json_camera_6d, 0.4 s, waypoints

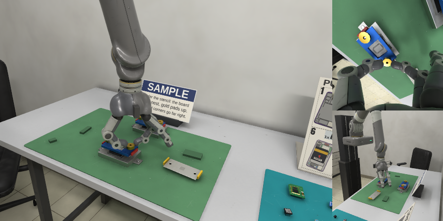R -105 104 684, -6 91 41, 92 -11 37, 17, tips 0 -22 158, 30 113 166, 0 18 160, -30 112 166. Camera 1254, 6 -91 -41
{"arm": {"position": [-0.105, 0.104, 0.684], "rotation": [-0.386, -0.399, 0.832, 0.921, -0.109, 0.374], "gripper": 0.017, "thumb": [0.000, -0.022, 0.158], "index": [0.030, 0.113, 0.166], "middle": [0.000, 0.018, 0.160], "ring": [-0.030, 0.112, 0.166]}}

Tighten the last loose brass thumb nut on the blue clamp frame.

{"arm": {"position": [-0.106, 0.105, 0.683], "rotation": [0.493, -0.326, 0.807, 0.868, 0.248, -0.430], "gripper": 0.002, "thumb": [0.000, -0.017, 0.155], "index": [0.030, 0.106, 0.170], "middle": [0.000, 0.011, 0.156], "ring": [-0.030, 0.107, 0.170]}}
